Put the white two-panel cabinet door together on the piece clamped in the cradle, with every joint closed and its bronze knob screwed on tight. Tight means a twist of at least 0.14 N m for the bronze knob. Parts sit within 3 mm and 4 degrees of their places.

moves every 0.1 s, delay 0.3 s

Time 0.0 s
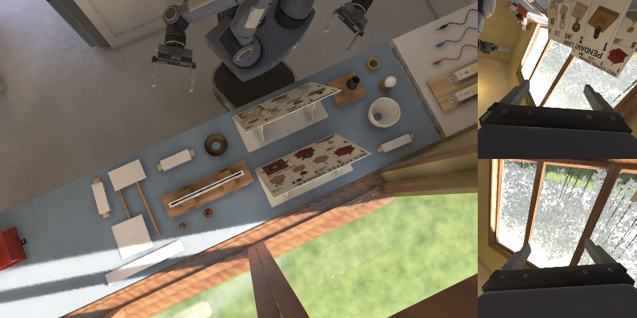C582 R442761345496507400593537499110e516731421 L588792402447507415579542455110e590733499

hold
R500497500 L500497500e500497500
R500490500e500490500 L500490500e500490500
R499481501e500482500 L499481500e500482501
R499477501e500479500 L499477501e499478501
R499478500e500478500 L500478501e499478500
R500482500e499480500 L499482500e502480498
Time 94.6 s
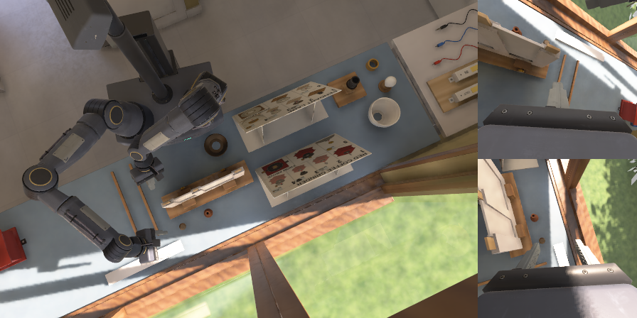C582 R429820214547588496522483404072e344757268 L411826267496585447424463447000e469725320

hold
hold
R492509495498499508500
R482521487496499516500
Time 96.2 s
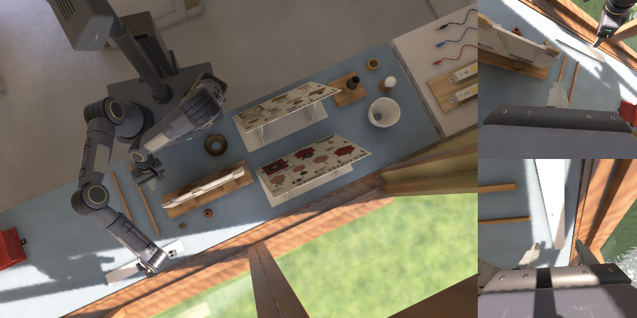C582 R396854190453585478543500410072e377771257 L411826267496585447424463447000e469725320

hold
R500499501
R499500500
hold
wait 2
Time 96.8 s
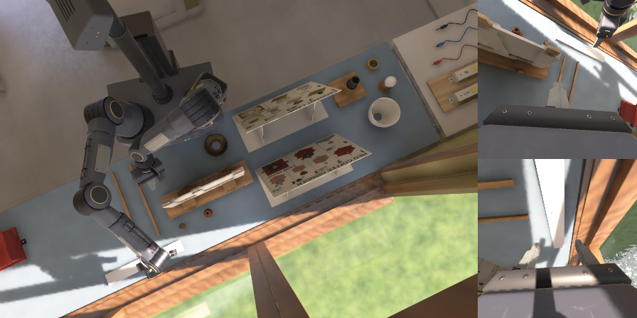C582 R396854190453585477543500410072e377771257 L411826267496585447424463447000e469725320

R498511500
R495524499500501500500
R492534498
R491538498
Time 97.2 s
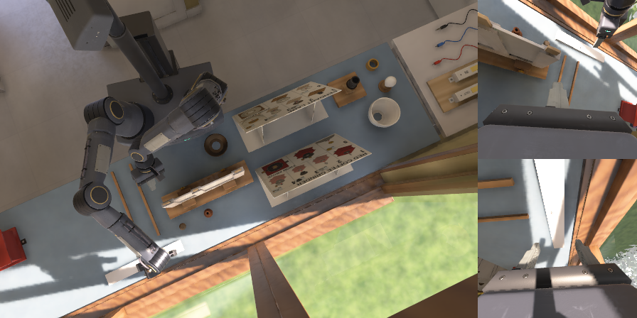C582 R396856189453585477543500410072e377772256 L411826267496585447424463447000e469725320

R492537498
R494532499
R496524500
R499517501e499516497
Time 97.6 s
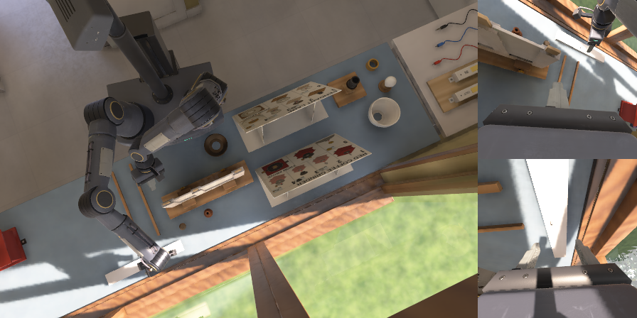C582 R392872188452585478542500409072e378782253 L411826267496585447424463447000e469725320

R500513501
R500512501
R500507501
hold
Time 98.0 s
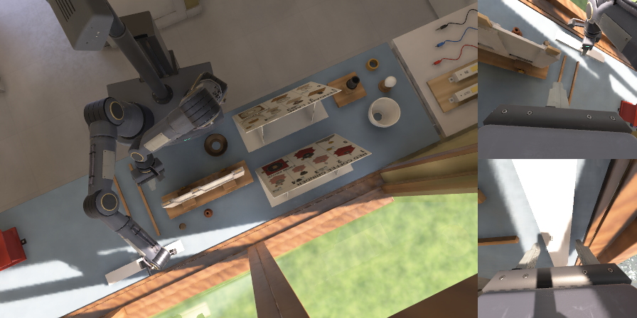C582 R391881188452585478542500409072e378788252 L411826267496585447424463447000e469725320

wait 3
R500499501500500500460 L500499501500500500540
R500499501500500500460 L500499501500500500540
R500499501500500500460 L501500501500500500540
R500499501500500500460 L501500501500500500540
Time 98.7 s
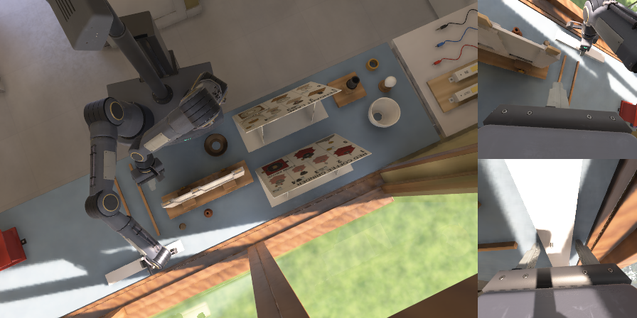C582 R391883188452585478542500409072e378790252 L411826267496585447424463447000e469725320

R500499501500500500460 L500499501500500500540
R500499501500500500490 L500499501500500500532
R501499501500500500490
R501499501500500500490
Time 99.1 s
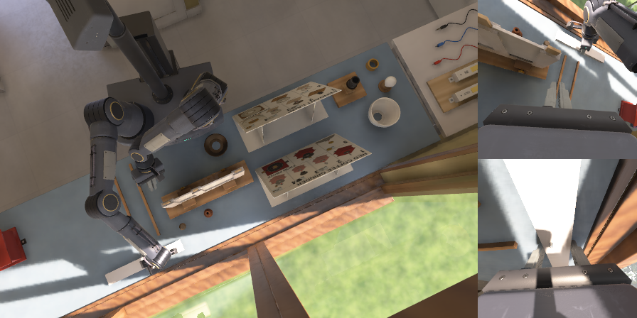C582 R391883188452585478542500409050e378790252 L411826267496585447424463447019e469725319

R500492501 L500500501500498503500
R500480501 L500499499500494509500
R501464504498502496500 L500499497501489516500
R502453510496507489500 L499498496503485521500
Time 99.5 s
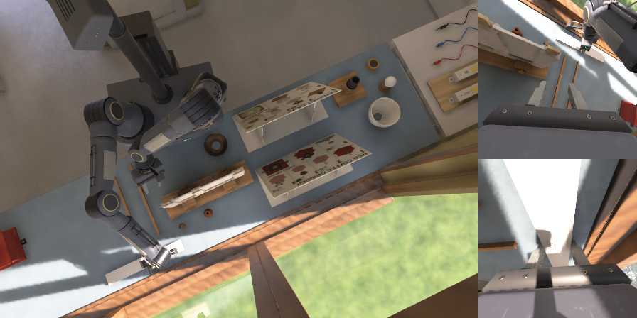C582 R391883188452585478542500409050e378789252 L411826267496585447424463447044e469725319

R502448516494513483500 L498498495505483524500
R503444521493517479500 L498498495506483526500
R504442524493519476500e455452527 L499498494507482527500
R504443525495519475500 L499498494508482526500
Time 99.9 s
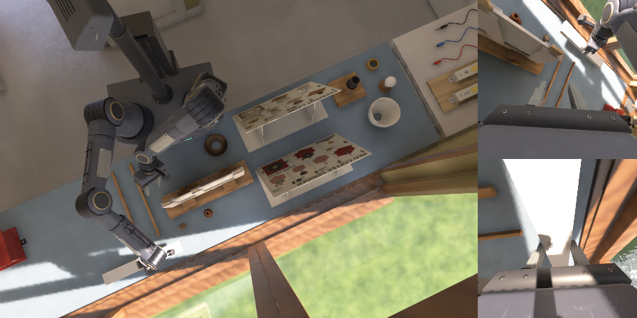C582 R391868190460589478535492407050e369772256 L411826265484584448446448434044e474725321

R504441526497520474500 L499498494510482527500
R504442525499521474500 L499498495512483526500
R505441525501521474500 L500497495513483525500
R505441525503520475500 L500497494513482524500e517507490
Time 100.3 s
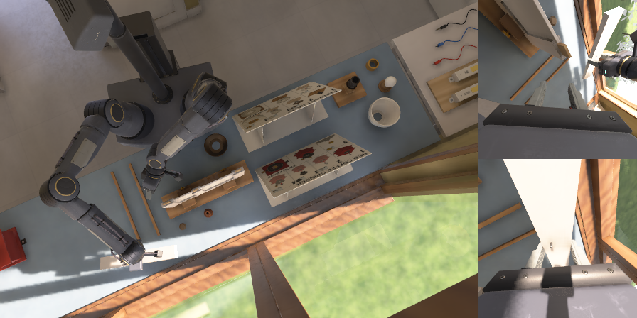C582 R393844200488596477503477403050e350752269 L410825262465579450488443418044e479725322

R505446526505520475500 L500496495513482523500e535518480
R507452527509521472500 L501495493513480523500e543525476
R509465528513519471500 L501492492512477521500
R510480528517517472500e476503518 L500490492512476520500
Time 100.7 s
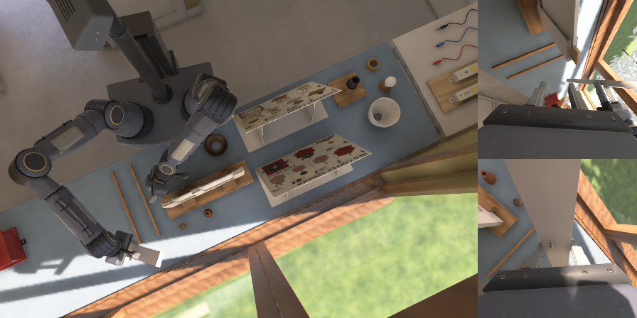C582 R394820210517596479466485407050e338740286 L410825259450573453528462412044e488729318

R511496529521515472500 L501490493512475520500
R513511528524512473500 L502490493511474519500
R513521526525509475500 L502490493509474517500
R512526525526507477500 L501490492508475517500
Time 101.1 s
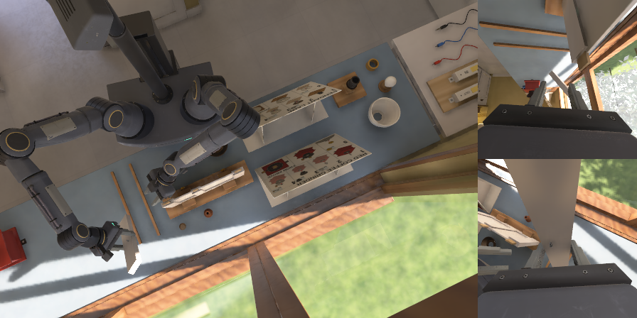C582 R398808222550586489443523421050e328740294 L410821256445565448564492423044e502739311

R511524522524505480500 L499493491507477516500
R508517517518503486500 L496499488505482513500
R505510511511502492500 L493506485503488509500
L490511483
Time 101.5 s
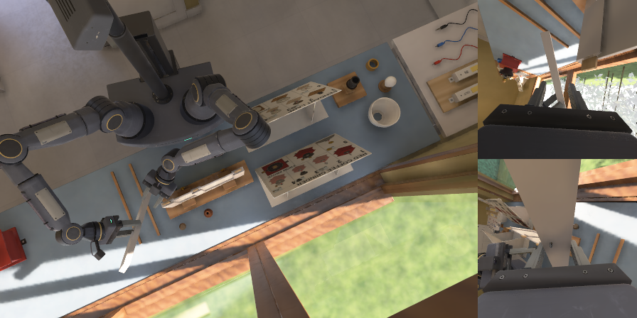C582 R403817233577564509450568446050e318753289 L410817252451559436586521453044e507747305

R501500503 L488514483
L489514484
L492510489
L497504496
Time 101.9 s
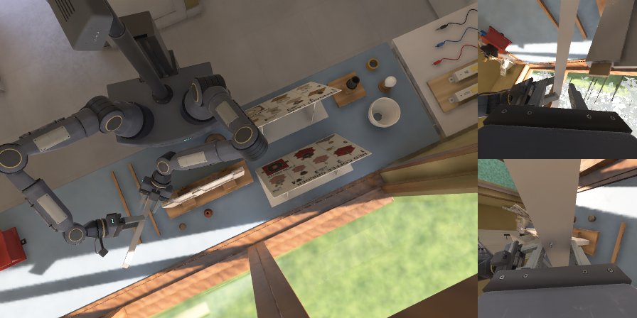C582 R404821236583554515456579458050e316757287 L407821245454557432589532467044e503755296

hold
hold
hold
L501499501500500500460
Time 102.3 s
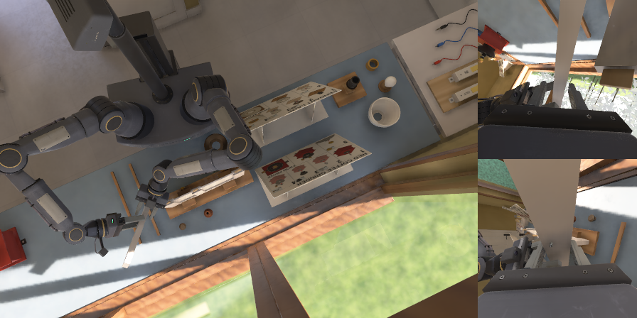C582 R404821236583554515456579457050e316757287 L404825240454557432589531467044e501758293

L501499501500500500460
L500499501500500500460
hold
L501499502500500500470
hold
L500499502
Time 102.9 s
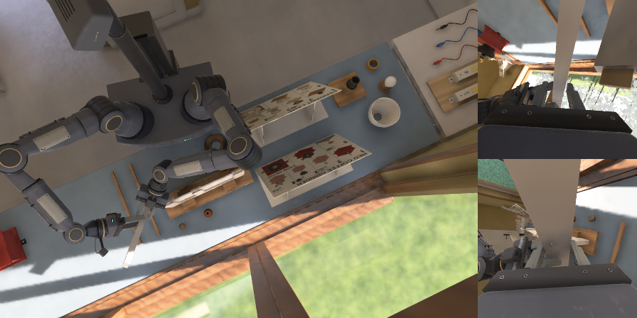C582 R404821236583554515456579457050e316757287 L404824240454557432589531467023e501758293

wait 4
R502499501500500500522
hold
hold
hold
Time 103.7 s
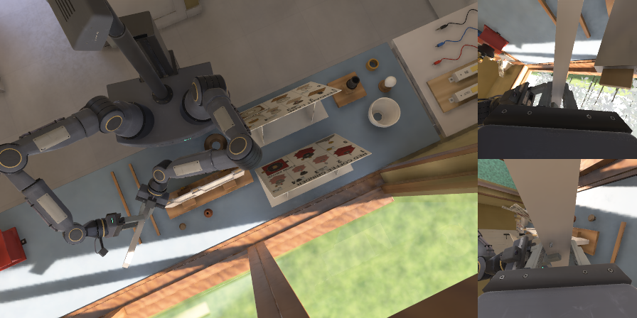C582 R404821236583554516456579457050e316757287 L404825240455557432589531467019e501758293

R501499501
hold
R496497501
R487491500
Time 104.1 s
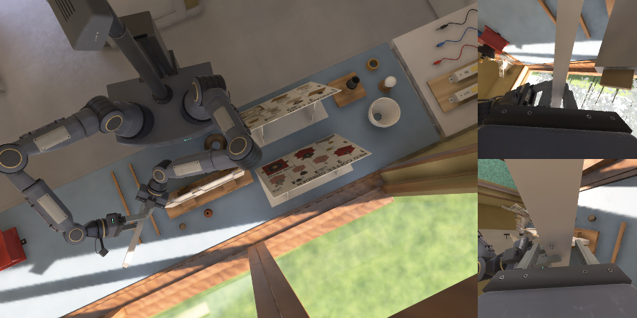C582 R404821236583554516456579457072e316757287 L404825241454557432589531467019e501758293

R476485499
R467480498
R474488497497499503500
R495510494492497509500
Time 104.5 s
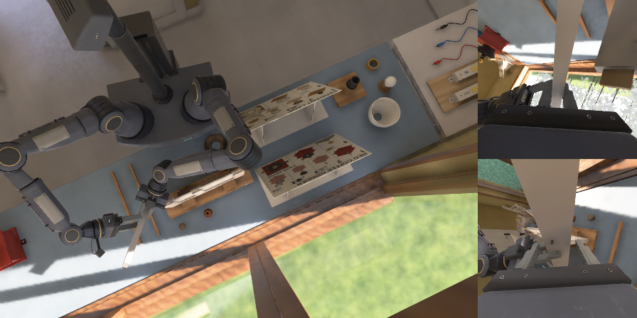C582 R399818236583554516456579457072e315756290 L404825240454557432589531467019e501758293

R516532492487495514500 L505495501500498500500
R528542493486494516500 L513487501503496499500
R532545494486493517500 L521477503505493498500
R533546494487493517500 L525463504506491498500
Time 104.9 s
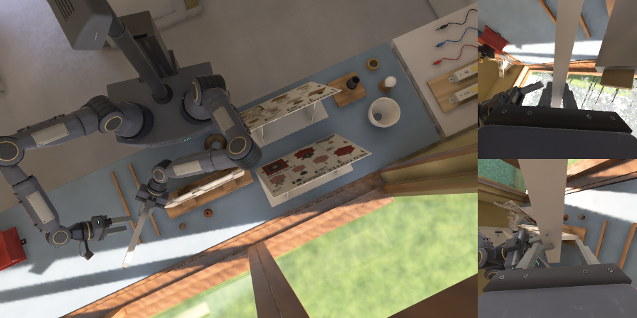C582 R395822233575565512450569447072e317753290 L404824240455557431589531468019e501758293

R536552494487493518500e536506465 L523450506505491499500e507464538
R538552492486493520500 L528447507506489500500e511470539
R537546493488492521500 L539456504508486498500e512478535
R532537496491492521500 L535461503507487497500
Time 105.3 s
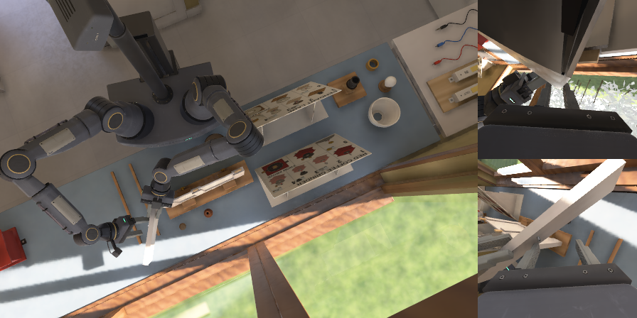C582 R408841230558581507445546430072e328755278 L416812241470568433595528486007e501743306

R518519498495495513500 L519479503504493498500
R504504500
R498500501 L499499501
hold
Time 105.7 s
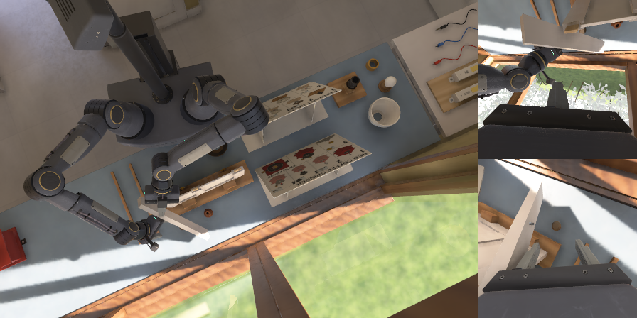C582 R421856227536593501445522420072e349755267 L429797243483575436597526505000e504735318

hold
hold
hold
hold
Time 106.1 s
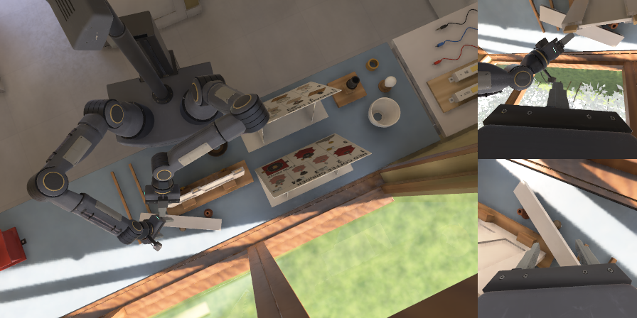C582 R420856227535594500444521420072e350755267 L428797243484575436597525505000e504735318

hold
hold
hold
hold
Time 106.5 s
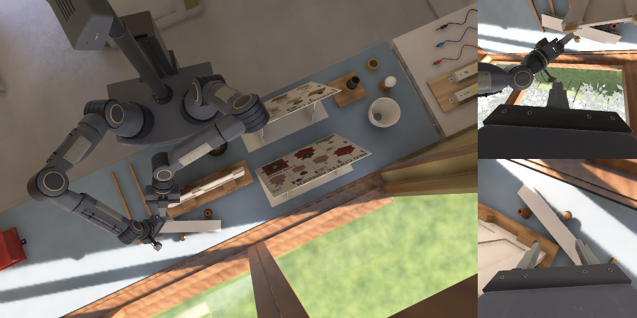C582 R420856227535594500444521420072e350755267 L428797243484575436597525505000e504735318

hold
R505502497497495505492 L507491499504497505500
R512506493494490511500 L515483495508494510500
R520510489491484518500 L526474490512490515500
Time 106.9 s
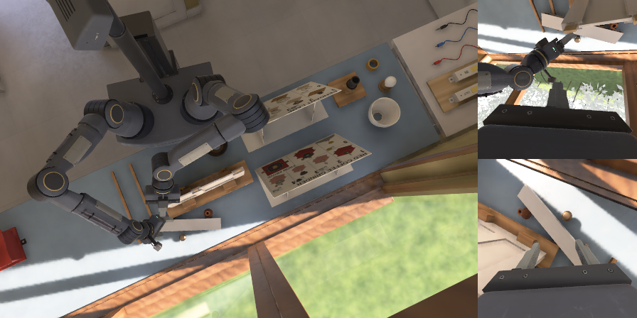C582 R420856227535594500444521420072e350755267 L428797243484575436597525505000e504735318

R523512487490480522500 L531468488516487519500
R526513486491478525500 L532464488518485520500
R525514491493477527500 L529467489518486518500
R522517508496477525500 L522475492514489512500
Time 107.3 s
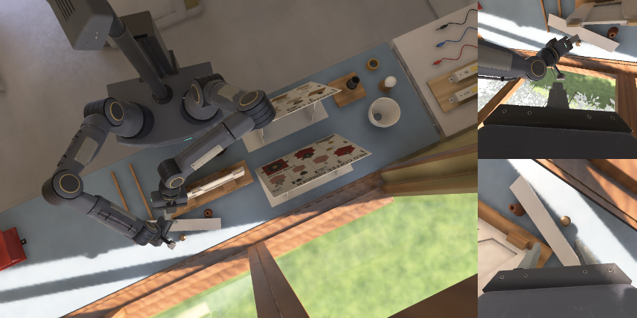C582 R427860223514599495461501408064e368756264 L438787239476580446587542523000e511737322

R518520523498479521500 L514483496509493507500
R511525523500485515500 L506490499505496504500
R505528513500492508500
R501525505
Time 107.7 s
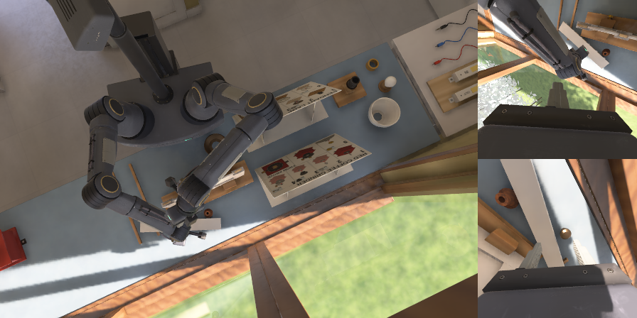C582 R437868225482597487496486401064e394762264 L448776235467585458572551547000e514740321

R500519502
R499514501
R499513501
R499507501
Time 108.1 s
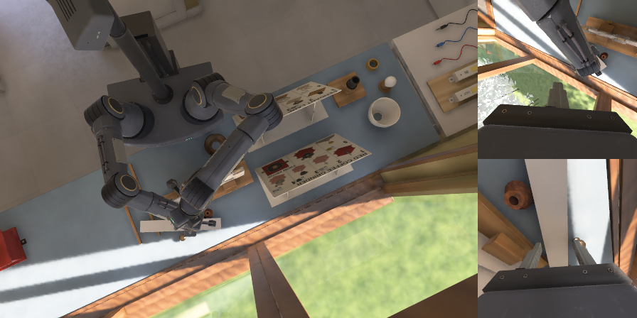C582 R438878228475596486504486401064e401769263 L448776235466585459571552548000e514740320

hold
hold
hold
hold
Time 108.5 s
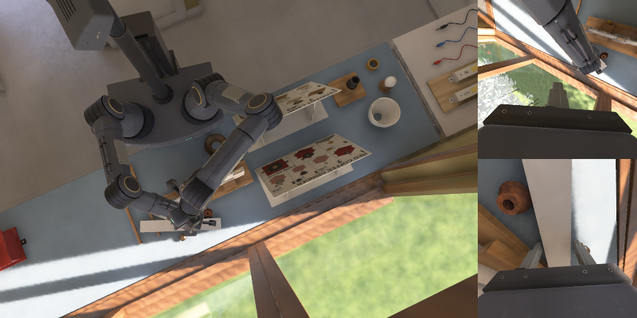C582 R438882228476596486504486401064e402771263 L448776235466585459571552548000e514740320

hold
R499499501 L498499500
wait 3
R499499500500500500460 L499500502500500500540
R499499500500500500460 L499500502500500500540
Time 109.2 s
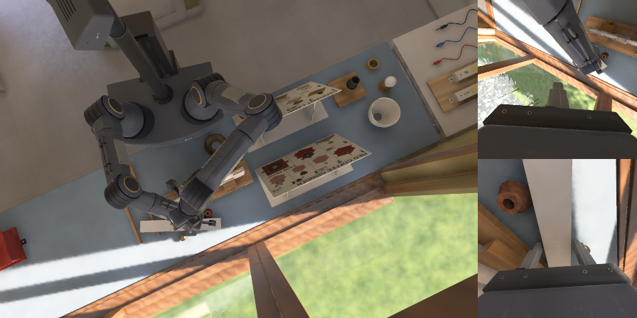C582 R438882228476596486504486401064e402771263 L448776234466585459571552548000e514741320

R499499501500500500460 L499499501500500500540
R500500501500500500460 L499499501500500500540
R500500501500500500490 L499499501500500500531
R500500501500500500490
R499500501500500500490
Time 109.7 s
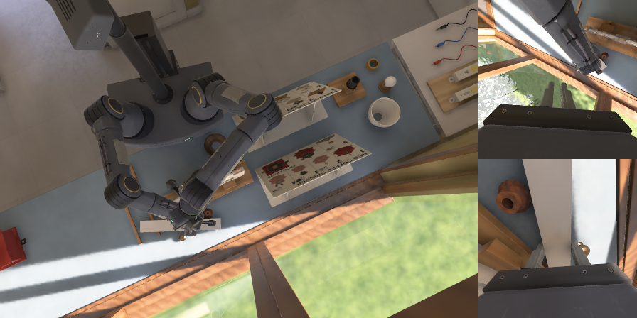C582 R438882228476596486504486401050e402771263 L448776235466585459571552548028e514741320

hold
R499493501 L501498501500501500500
R499482500 L504496502500503500500
R500469498e490485503 L507494502500504501500
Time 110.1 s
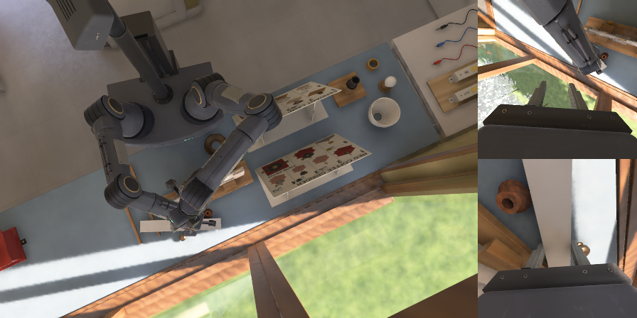C582 R438882228476596486504486401050e402771263 L448776235466585459571552548044e514741320

R500459497 L508493502501504501500
R497456495500498499500 L508493501501505501500
R493457492499495498500 L506495501500506501500
R484460486497489495500 L505500501500507502500
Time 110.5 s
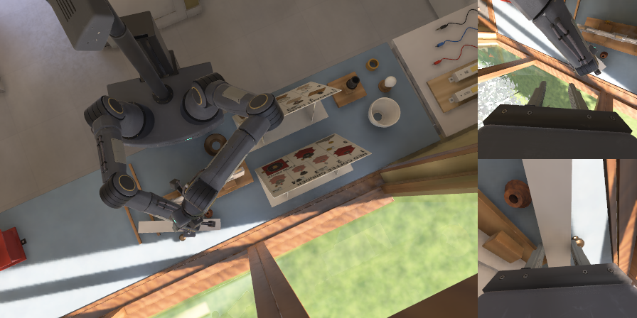C582 R438870227476596486504486401050e398765264 L451774235463585462572552545044e516742320

R473461478494481492500 L502504500500510504500
R466463474492476490500 L499507499500511504500
R464462472490474490500 L499508498500512504500
R469461476489473491500 L499508499500512505500
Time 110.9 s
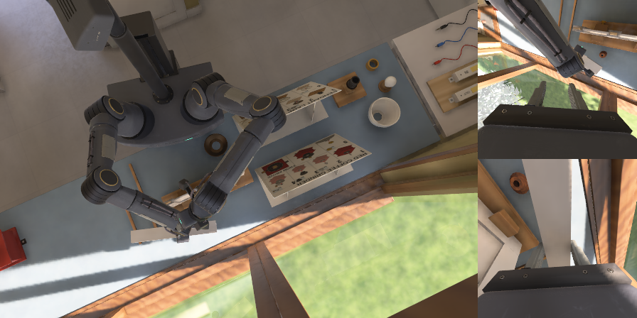C582 R432854221486597478519481404050e384752267 L453773235456583466575555537044e519745319

R476459484488471492500 L499509499500511505500
R486457495489469492500 L498511499499511505500
R497457507490469492500 L496511499498511506500
R510457519491469492500 L496512498499510506500
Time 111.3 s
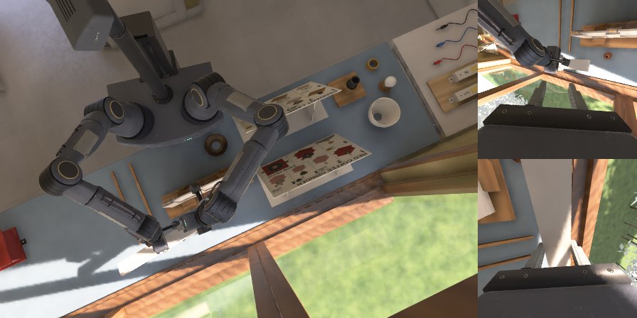C582 R419837211512592463552462424050e359742275 L453777233445580475577560524044e522753314

R521459531491469492500e465500517 L496513498499510505500
R528462538492470492500 L495512499499509505500
R531465541492472493500 L495510499499507504500
R532465541492474492500 L495509499499505503500
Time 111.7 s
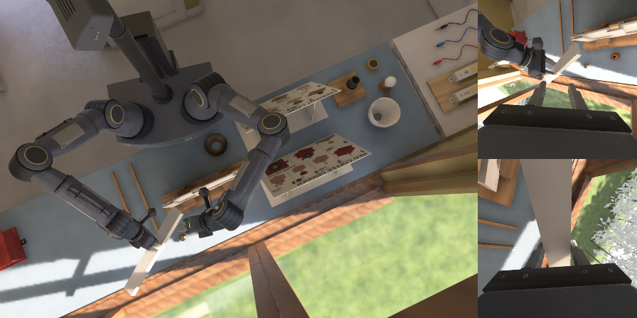C582 R422819218541583463574446461050e341740285 L452783232436575483574566510044e524761309

R530467540492476492500 L494508500499504502500
R525473534492480493500 L493508500499503502500
R519480525494485494500 L493509500499503502500
R512487515497491496500 L490512499499503502500
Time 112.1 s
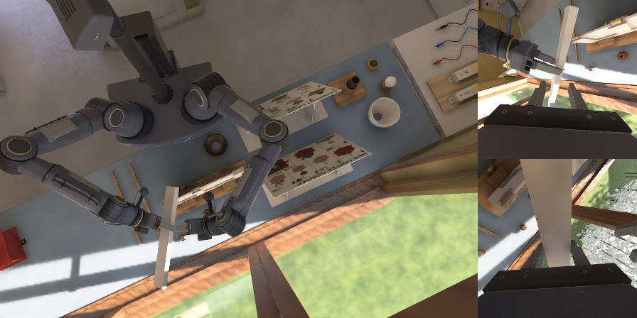C582 R435804235562574474576435498050e332741289 L449787231431571488571570503044e525766306

L485515498
L481517499
L482516500
R500499501499500500500 L488511500
